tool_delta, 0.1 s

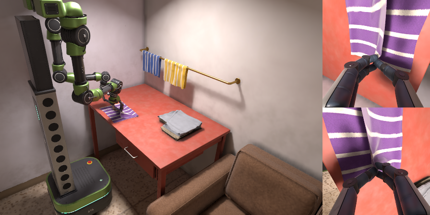R -305 893 1600, 30 92 25, 76 -39 52, 0, tips 0 -5 146, 12 4 147, -12 4 147. L -422 893 1758, 30 92 25, -75 39 -53, 0, tips 0 4 146, 12 -5 147, -12 -4 146. Base. Camera 1747, 2 47 88, 100 -4 0

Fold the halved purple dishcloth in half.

R499479506505500500500t500525485i500480489m500479489 L500522506495501500500t500475484i500520489m500519490 B500500500
